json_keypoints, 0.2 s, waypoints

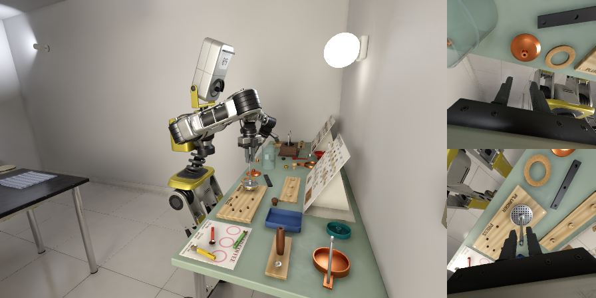R 259 33 976, 0 0 -100, 59 81 0, 20. L 212 286 941, -45 0 -89, 1 -100 0, 37. Base. Camera 549 -974 1314, -38 89 -26, 92 38 -5
{"right": {"points": [259.2, 32.1, 1096.0, 247.4, 16.1, 975.9, 271.0, 48.9, 976.0]}, "left": {"points": [265.9, 286.4, 1047.7, 212.0, 257.4, 940.6, 211.7, 314.4, 940.5]}, "base": [0.0, 0.0, 0.000]}

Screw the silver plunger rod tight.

{"right": {"points": [259.6, 32.2, 1096.1, 257.4, 12.4, 976.1, 261.6, 52.6, 976.2]}, "left": {"points": [265.8, 286.3, 1047.9, 212.0, 257.3, 940.7, 211.7, 314.4, 940.7]}}
